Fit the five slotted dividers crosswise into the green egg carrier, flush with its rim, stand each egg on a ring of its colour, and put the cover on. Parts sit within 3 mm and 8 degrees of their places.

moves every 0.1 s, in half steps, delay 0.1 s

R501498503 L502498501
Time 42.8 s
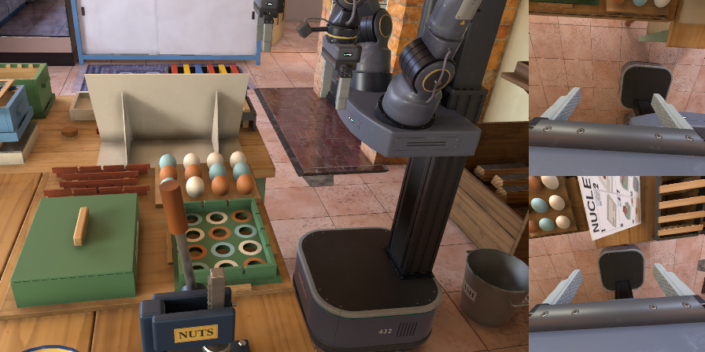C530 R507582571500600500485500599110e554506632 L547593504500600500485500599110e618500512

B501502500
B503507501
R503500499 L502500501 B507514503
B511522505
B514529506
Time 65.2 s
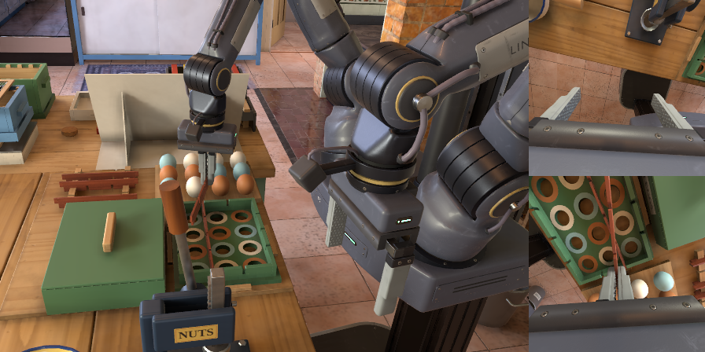C530 R481628464500600500400500507003e508511509 L535593357500600500467500595110e603500377

R552520463498472499500e489506469
R561534458500480500500e481510453
R545542469500486500500e475516451
R521542487498490499500
R507536499
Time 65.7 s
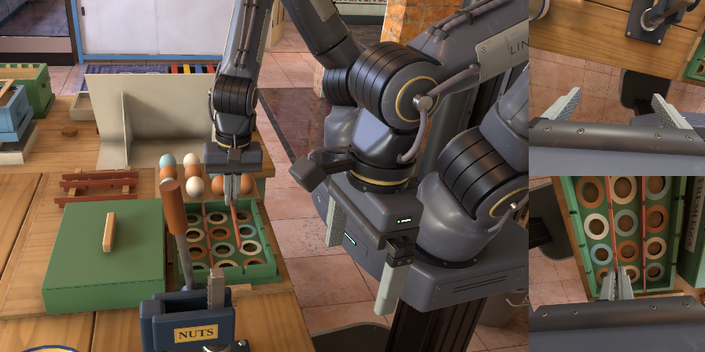C530 R494635455500600501401500483003e504513500 L535593357500600500467500595110e603500377

R502526501
R502514501
hold
hold
hold
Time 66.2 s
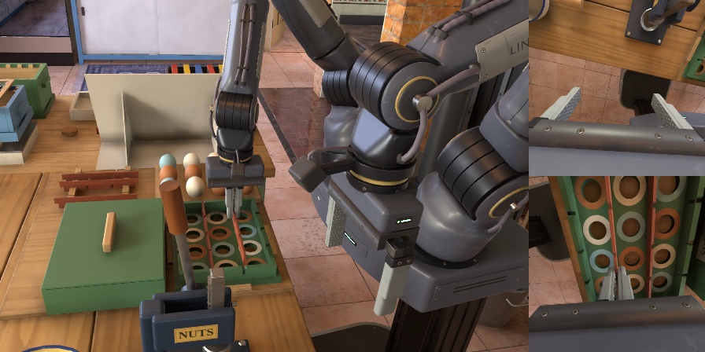C530 R494641454500600500402500481003e501516496 L535593357500600500467500595110e603500377

hold
R499498502502500501500
R499500502
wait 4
R502502501
R501506503502500501500
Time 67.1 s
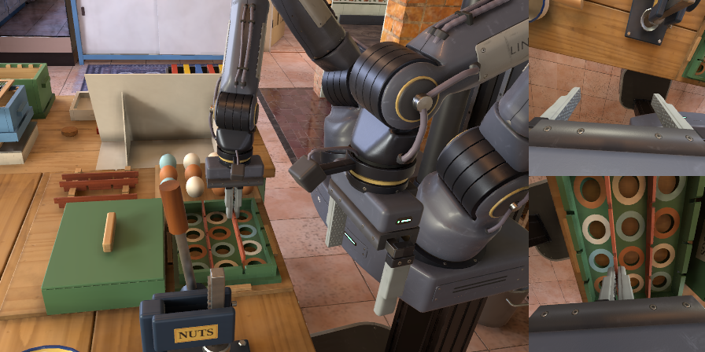C530 R494642454500600500402500481003e501516495 L535593357500600500467500595110e603500377

R501508503504500502500
R501510503504500502500
R501512503504500502500
R501512503
R501510498
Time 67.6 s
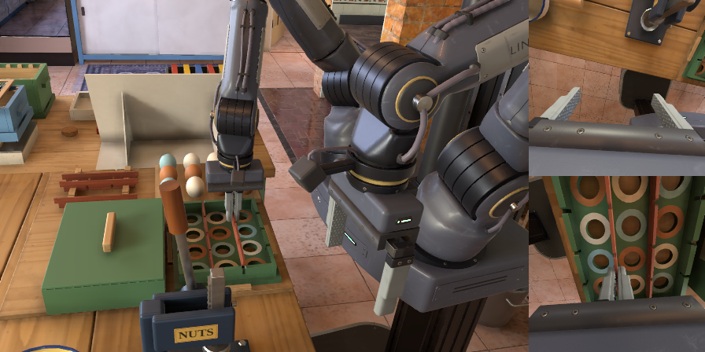C530 R494644455499600503402500481003e500518492 L535593357500600500467500595110e603500377

R502510496
R501510498
R502508501500500500500
R502508501498500499500
R502510501496500498500
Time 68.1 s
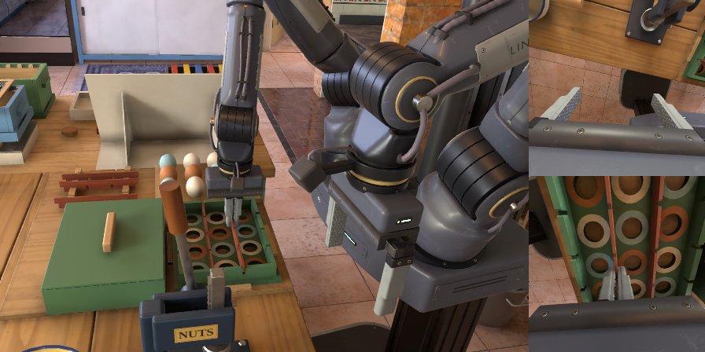C530 R494647454499600504402500481003e498519489 L535593357500600500467500595110e603500377

R501510503494500500500
R501508503494500500500
R501506503
hold
hold
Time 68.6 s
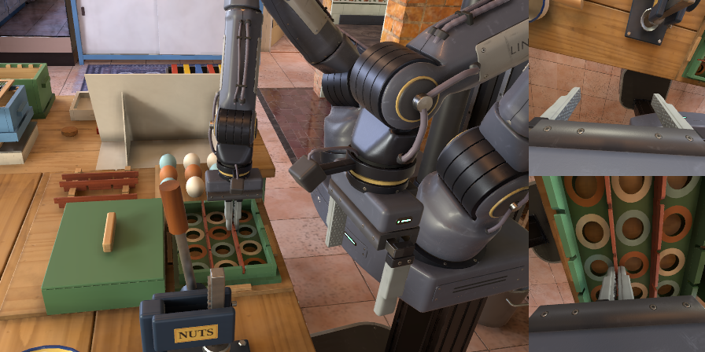C530 R494649454500600500402500481003e497521489 L535593357500600500467500595110e603500377

R502500501
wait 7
R502498501500500500519
hold
hold
hold
hold
hold
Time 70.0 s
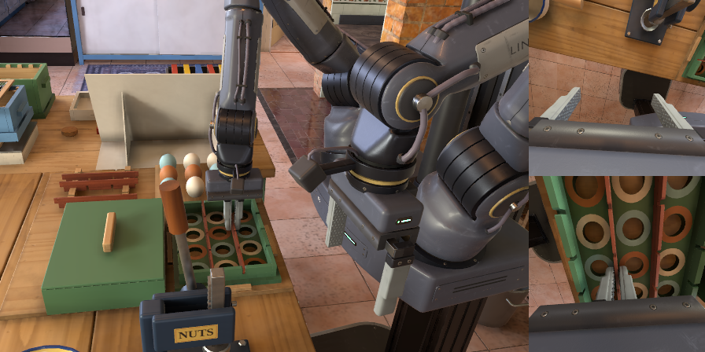C530 R494649454500600500402500481022e497521489 L535593357500600500467500595110e603500377

hold
R501486503
R499466502
R492444503500510500500
R480428507500522500500
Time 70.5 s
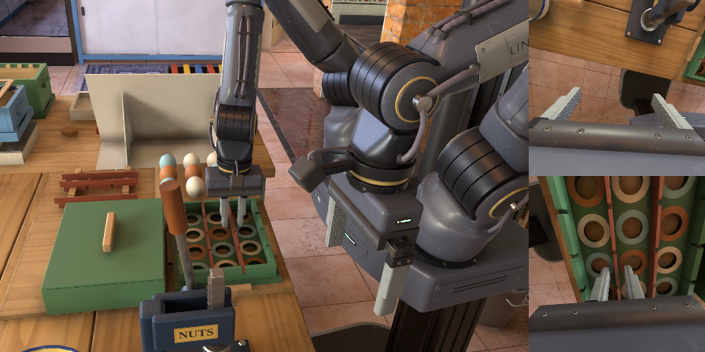C530 R494646454500600500402500481022e498519492 L535593357500600500467500595110e603500377

R460434514500530500500
R441450517500532500500
R441472517500534500500
R451486514500536500500
R458492513500538500500
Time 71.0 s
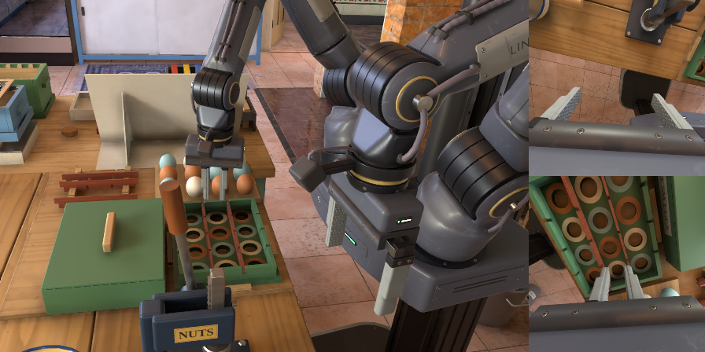C530 R483632457500600500400500506022e505513503 L535593357500600500467500595110e603500377

R457494515500538500500
R446496516500538500500
R436498519500538500500
R429498520500538500500
R426498521499538502500
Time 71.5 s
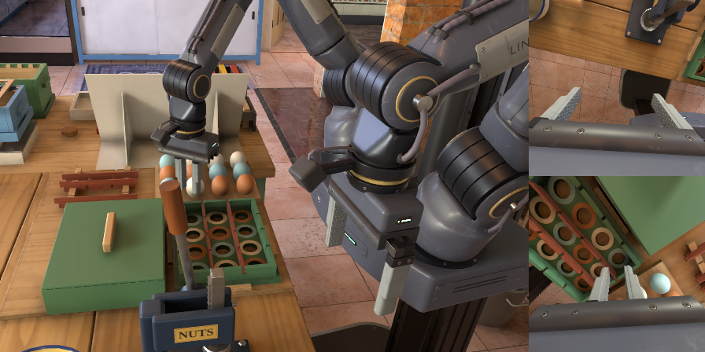C530 R469631461500600500408500540022e502515504 L535593357500600500467500595110e603500377

R424498522499538502500
R424500522500538500500
R424500520500538500500
R424500522500538500500
R429498520502536501500
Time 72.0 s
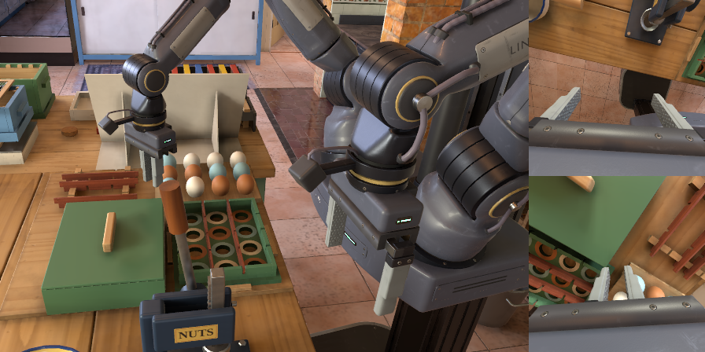C530 R447631467500600499430501571022e495523503 L535593357500600500467500595110e603500377

R434500518501536503500
R444502516499538502500
R453504515500538500500
R459504511500538500500
R461506510499536502500
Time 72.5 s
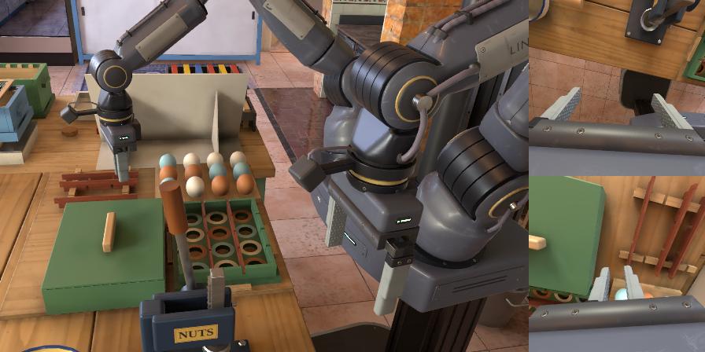C530 R432631471500600500455500589022e490528501 L535593357500600500467500595110e603500377

R451520514499530502500
R438540520500522500500
R447550517500516500500
R472546510502510501500
R493528501501504503500
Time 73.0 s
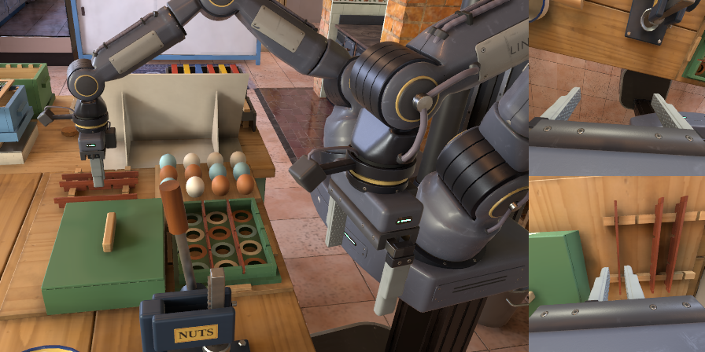C530 R418640475501600500480500598022e481542498 L534593357500600500467500595110e603500377

hold
R502500501
hold
hold
R502516501
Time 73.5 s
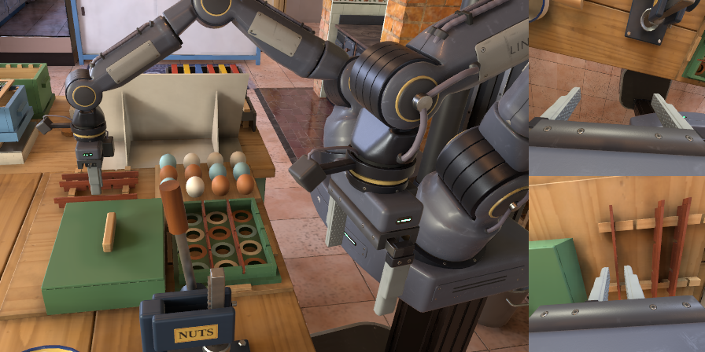C530 R418643475500600500481500598022e481543497 L535593357500600500467500595110e603500377

R500532500
R500540500
R502536501
R502520501
hold
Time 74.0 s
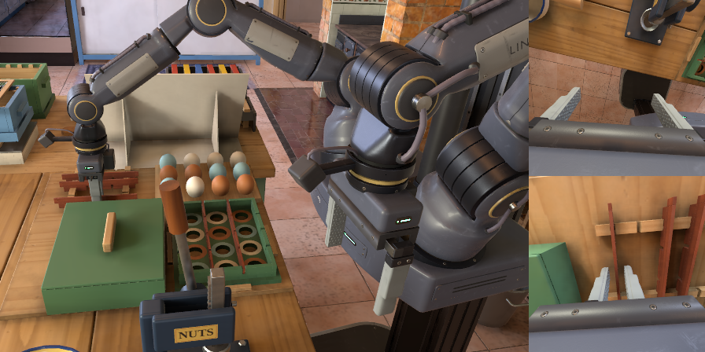C530 R417651475500600500481500598022e479547496 L535593357500600500467500595110e603500377

hold
R502498501498500499478
hold
hold
hold
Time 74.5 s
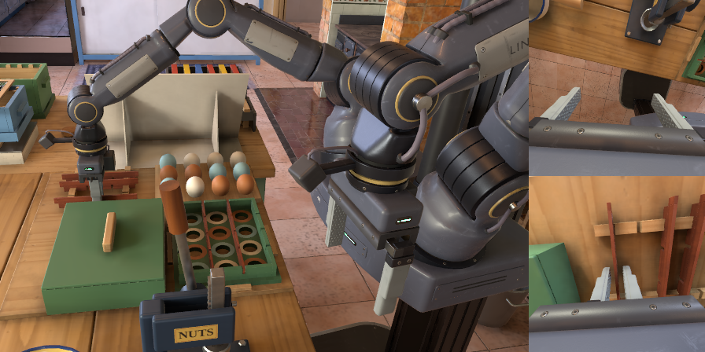C530 R417651475500600500481501598011e478548497 L535593357500600500467500595110e603500377

hold
hold
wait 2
R502478501
R504454500
R510426496
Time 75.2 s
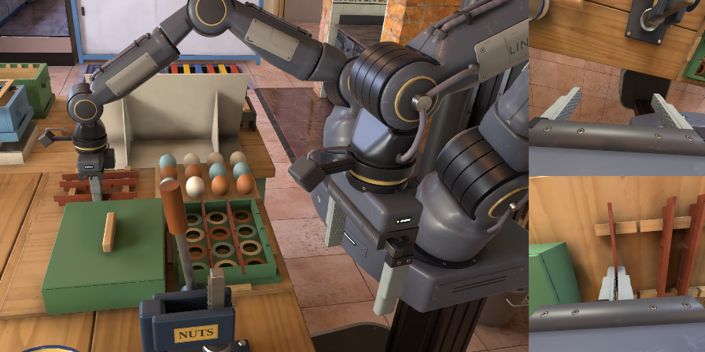C530 R417647475500600499481501598003e480545497 L535593357500600500467500595110e603500377

R519414491
R542418478
R566434462e541434500
R584458455e543440496
R591474449e541446489
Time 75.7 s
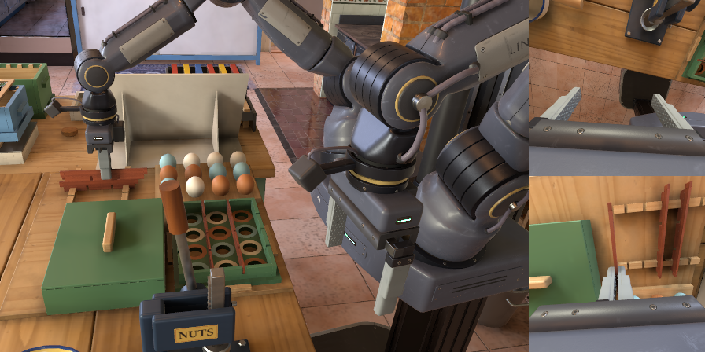C530 R428630469500600499481501598003e487532498 L535593357500600500467500595110e603500377

R593490448e537456483
R593496448e534462482
R595500449e533468479
R593498448e533470477
R593498448e532474474
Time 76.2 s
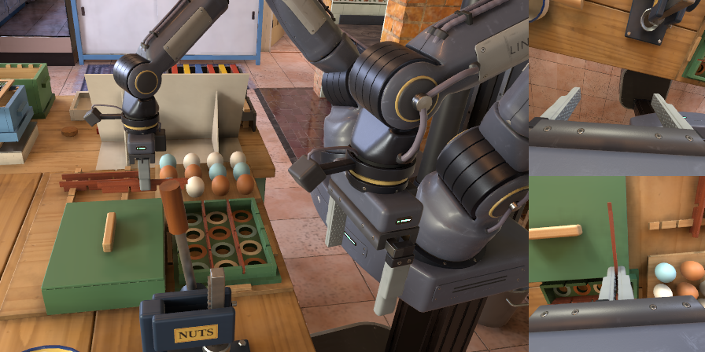C530 R452628455500600500481500598003e498520494 L535593357500600500467500595110e603500377

R591498449e530476474
R596500447e530478469
R593500448e531482467
R592504450e528486464
R590512451500500500500e524492458
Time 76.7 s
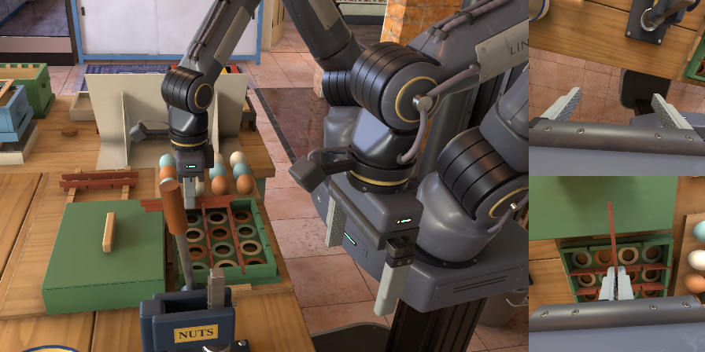C530 R476628441500600500481500598003e506513486 L535593357500600500467500595110e603500377

R584526455
R567538463
R542542478
R518538492
R504532500
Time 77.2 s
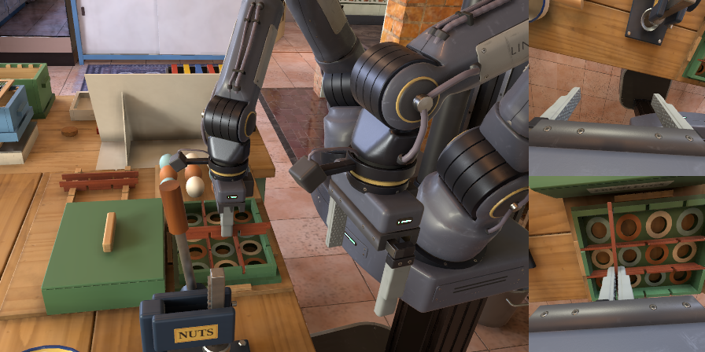C530 R493637431500600500481500598003e510513473 L535593357500600500467500595110e603500377

R502526501
R499514502
R501504503
hold
hold
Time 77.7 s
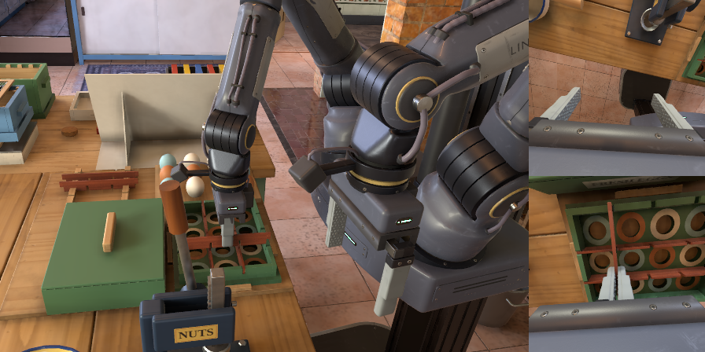C530 R493641431500600500481500598003e508516470 L535593357500600500467500595110e603500377

hold
R500500500
R499502502501500498500
R501504503
R501508503500500496500
R502510501500500494500
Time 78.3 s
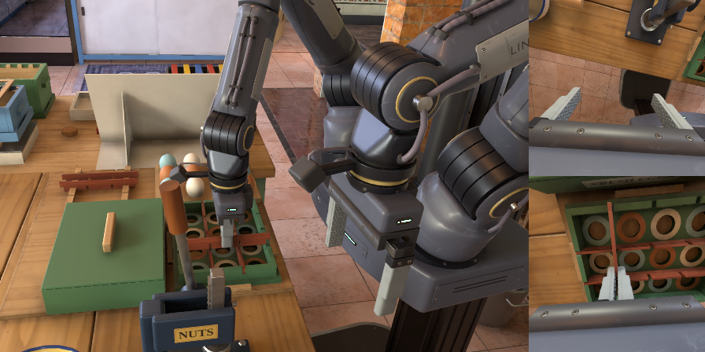C530 R493642431501600500481500598003e508517470 L535593357500600500467500595110e603500377

R501512503500500494500
R502512501502500496500
R502510501
R500508500
R499510502
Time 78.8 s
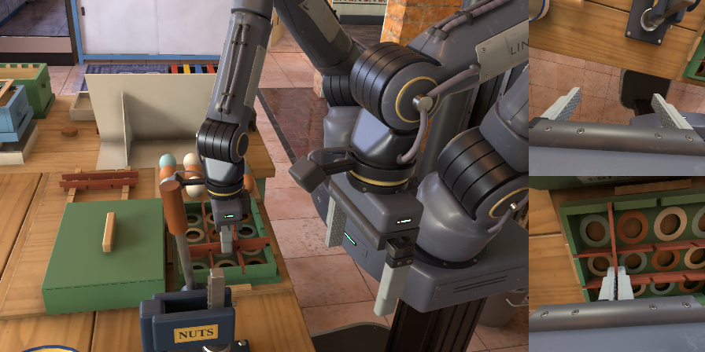C530 R493645431504600501481500598003e505520469 L535593357500600500467500595110e603500377

R499512502
R501510503
R501508503498500504500
R502510501497500507500
R502510501499500508500
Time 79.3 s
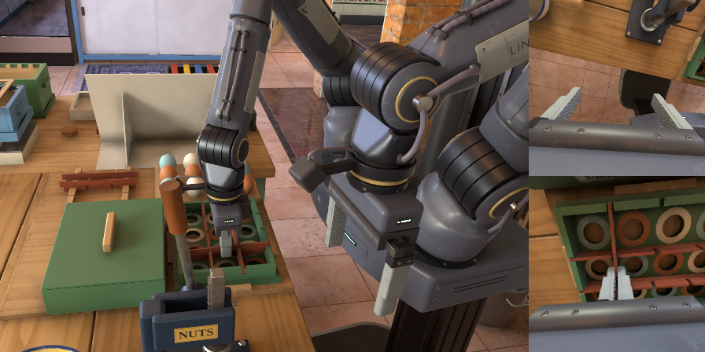C530 R492648431503600501481500598003e504521467 L535593357500600500467500595110e603500377

R504506502500500506500
hold
R501500503
hold
hold
R501500503499500502519
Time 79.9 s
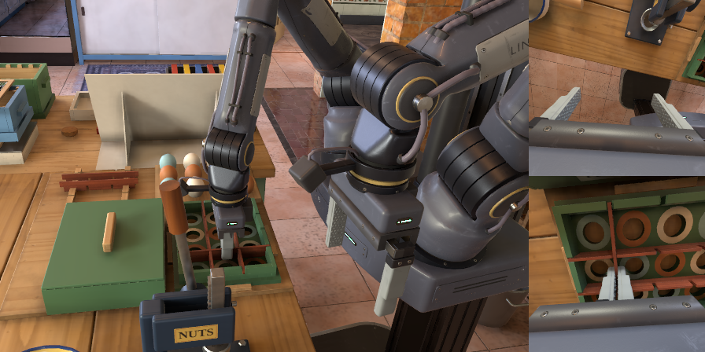C530 R493649431500600500481500598003e506521464 L535593357500600500467500595110e603500377

hold
hold
hold
hold
hold
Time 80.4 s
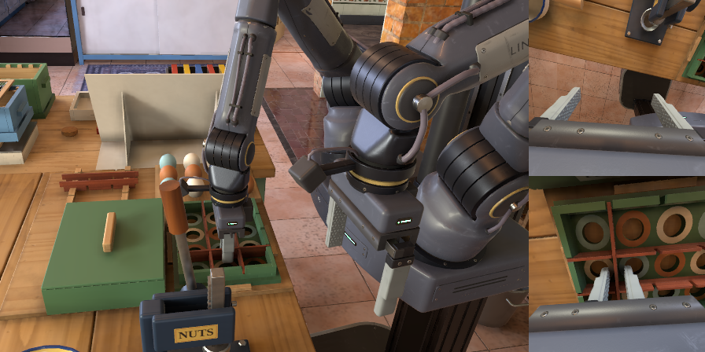C530 R493649431499600500481500598022e506521464 L535593357500600500467500595110e603500377

R500492500
R500472500
R496448505
R482426518
R462422534
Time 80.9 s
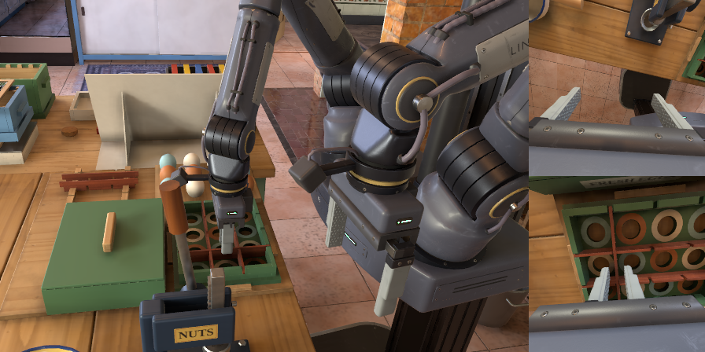C530 R492642432499600500481500598022e508518468 L535593357500600500467500595110e603500377

R438440550
R420464562
R412482572
R412492572 L501498503
R412498572
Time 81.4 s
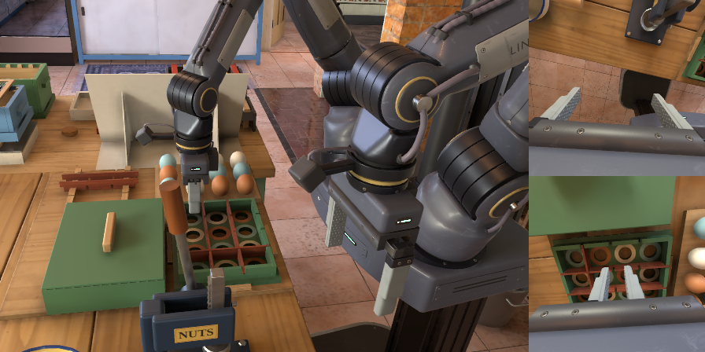C530 R471631448500600500481500598022e505514488 L535593357500600500467500594110e603500377

R412498570
R412500570
R409500573500500500500
R412500570
R413498568
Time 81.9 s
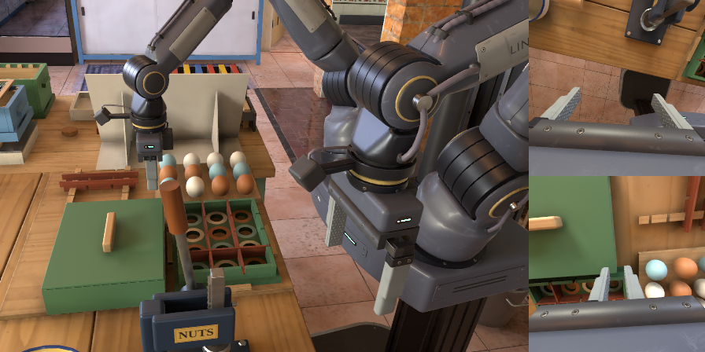C530 R449631465500600500481501598022e498519497 L535593357500600500467500595110e603500377

R412498572
R412502570
R412506570
R412516570
R422532563
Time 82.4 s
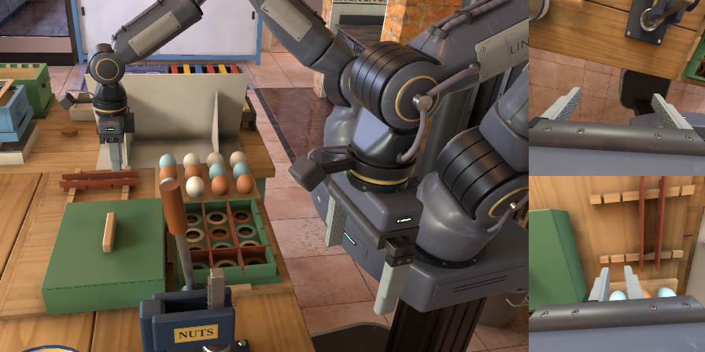C530 R426632483500600499481501598022e489529504 L535593357500600500467500595110e603500377

R439546548
R464548528
R486540512
R499520502
hold
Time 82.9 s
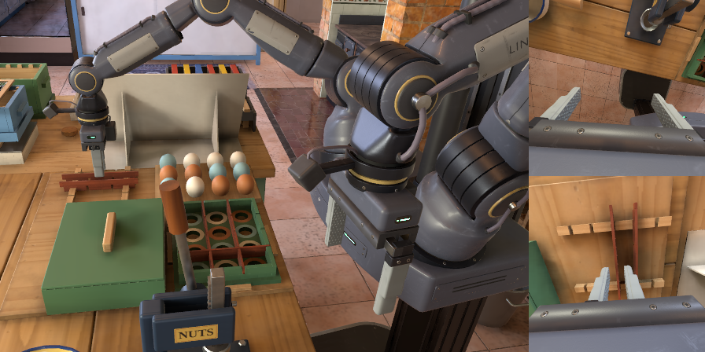C530 R414643492500600500481501598022e481544506 L535592357500600500467500595110e603500377

R503498499
hold
hold
R500516500
R500534500
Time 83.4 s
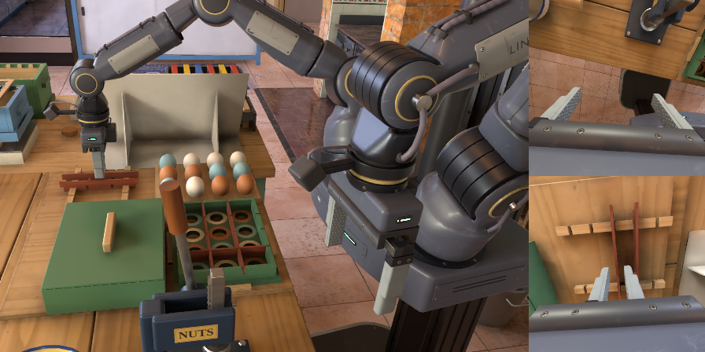C530 R414643492500600500481500598022e481544506 L535592357500600500467500595110e603500377

R502542501
R502534501
R502520501
R502506501
hold
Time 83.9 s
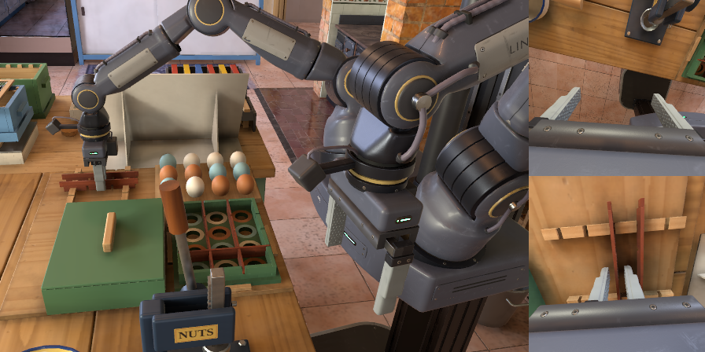C530 R414651492500600500481500598022e478549506 L535592357500600500467500595110e603500377

R502498501500500500478
hold
hold
hold
hold
hold
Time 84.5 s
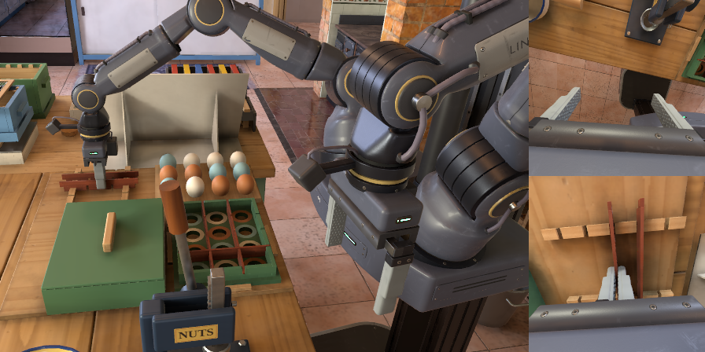C530 R414651492500600500481500598003e478549506 L535592357500600500467500595110e603500377

hold
hold
R502476501e504492506
R503452499e510476506
R509426495e520456504
R522412488e528442501
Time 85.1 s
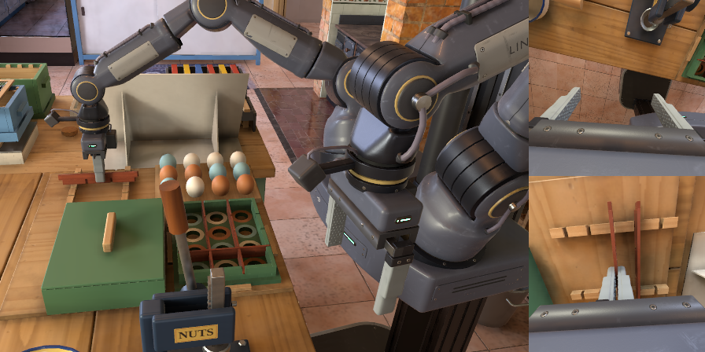C530 R414645492500600500481500598003e480547507 L535592357500600500467500595110e603501377

R546420474e538432498
R567436459
R584460450
R591476447
R592492445501500498500
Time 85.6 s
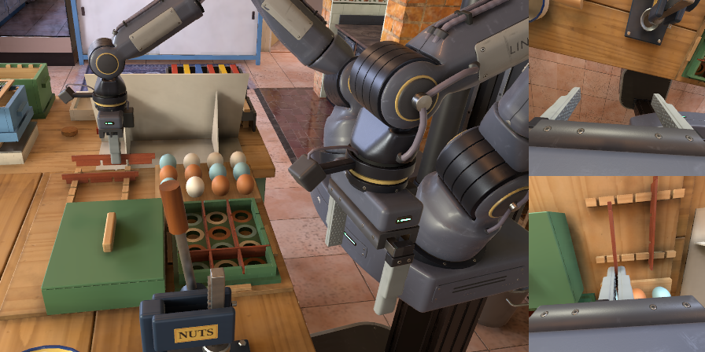C530 R429629483499600500481500598003e490528506 L535592357500600500467500595110e603501377

R596496442
R592498445
R595498444
R595498444
R593498443
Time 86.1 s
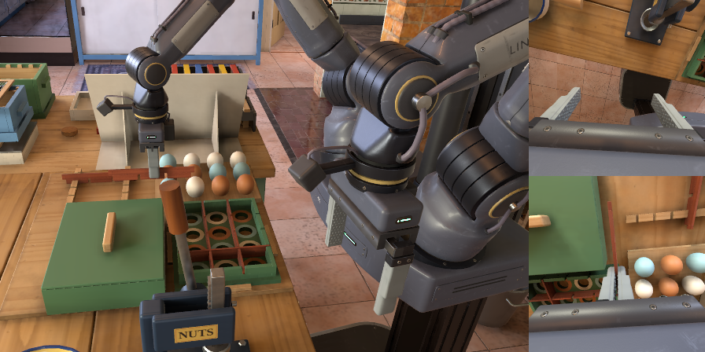C530 R454628468500600500481500598003e500517501 L535593357500600500467500595110e603501377

R593500443
R593500443
R592504445
R591512447
R583526452
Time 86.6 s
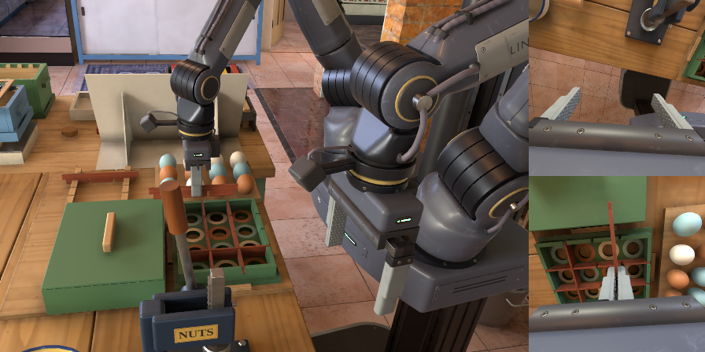C530 R478629452500600500481500598003e509511493 L535593357500600500467500595110e603501377

R569538459
R543542475
R519538491
R506534500
R503526503
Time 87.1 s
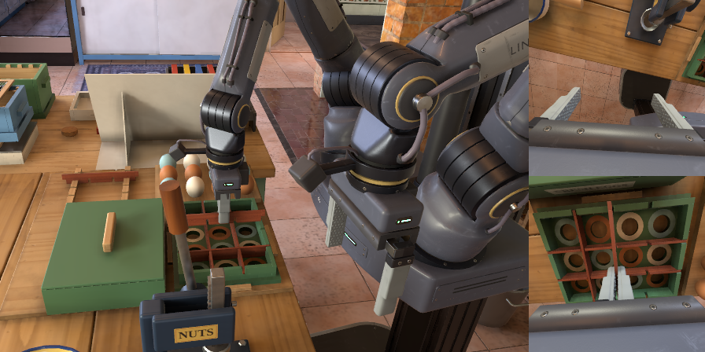C530 R490639445500600500481500598003e508513480 L535593357500600500467500595110e603501377

R502514501
hold
hold
R501498503
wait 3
R501502503
R501504503501500498500
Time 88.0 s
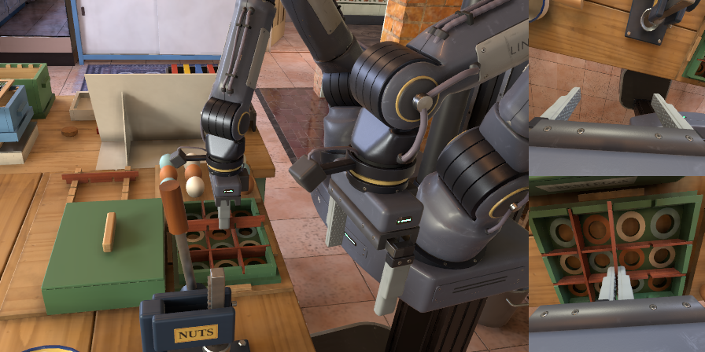C530 R490641445500600500481500598003e507514479 L535593357500600500467500595110e603501377

R501506503502500496500
R502508501500500496500
R502510501500500494500
R502510501
R502510501
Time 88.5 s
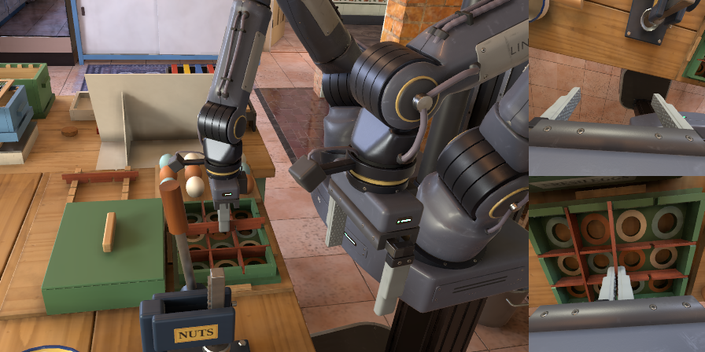C530 R490643445504600501481500598003e505516478 L535593357500600500467500595110e603501377

R501512503501502498500
R499510502
R497510501
R500508500
R502510501498500504500
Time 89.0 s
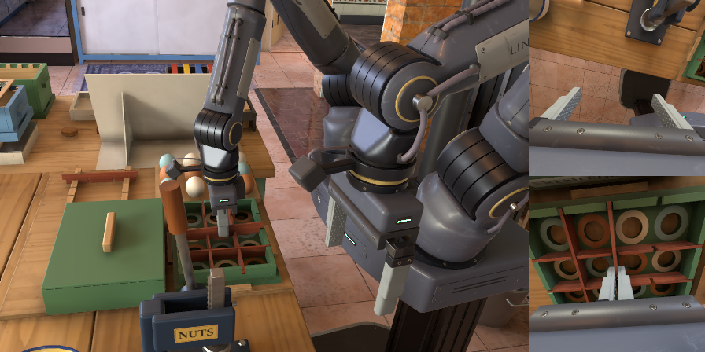C530 R490646445505600501481500598003e502519477 L535593357500600500467500595110e603501377

R502510501498500506500
R502510501497500507500
R502508501499500508500
hold
hold
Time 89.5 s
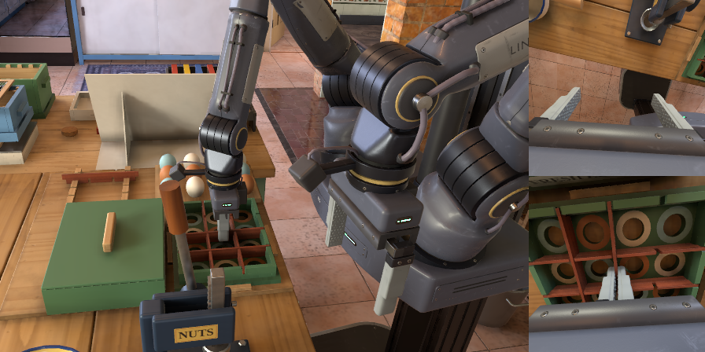C530 R490649445500600500481500598003e504519473 L535593357500600500467500595110e603501377

R501500503
hold
hold
R501500503500500500519
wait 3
R502500501
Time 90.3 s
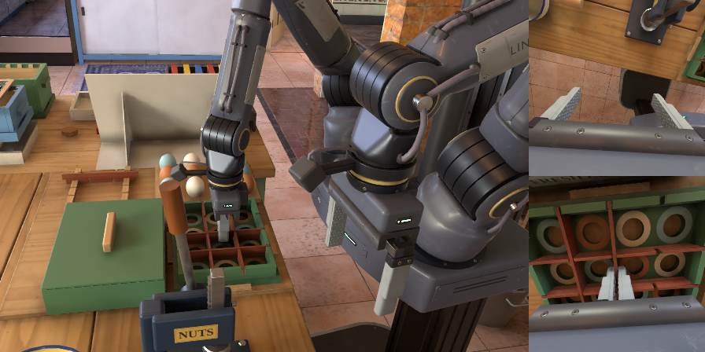C530 R490649445500600500481500598018e504519473 L535593357500600500467500595110e603501377

hold
R502488501
R501468503e507482529
R494442508
R479424519
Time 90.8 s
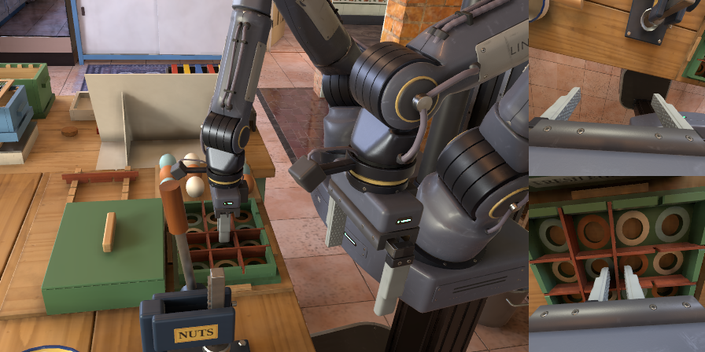C530 R490647445500600500481500598022e505517475 L535593357500600500467500595110e603501377

R456426532
R434444548
R419468559
R411484567
R412494565
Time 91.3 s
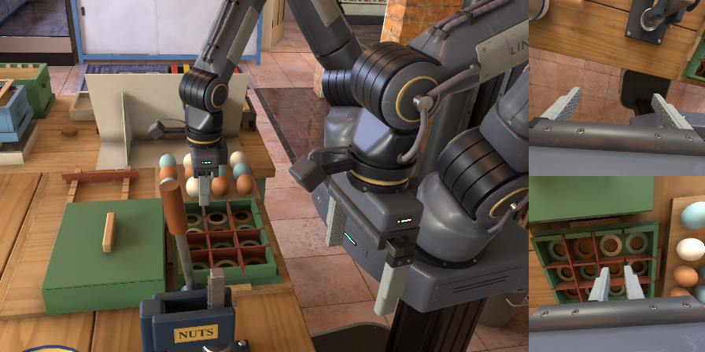C530 R477631454500600500481500598022e508511493 L535593357500600500467500595110e603501377

R410498566
R412500565
R410500566
R412500565
R412498565
